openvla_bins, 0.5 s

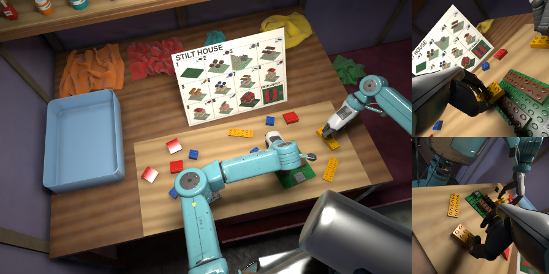R 461 -13 1107, 7 46 88, -87 45 -17, 13, tips 18 27 107, 17 67 108, 6 43 74. L 237 51 1075, 7 47 88, 20 86 -47, 25, tips 16 -28 124, 24 -68 125, 7 -68 125. Base. Camera 1851, -7 -46 -89

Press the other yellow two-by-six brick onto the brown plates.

128 128 128 128 128 128 36 128 128 128 128 128 128 128 128 128 161 116 137 127 114 99 27 128 128 128 128 128 128 128 128 128 128 128 128
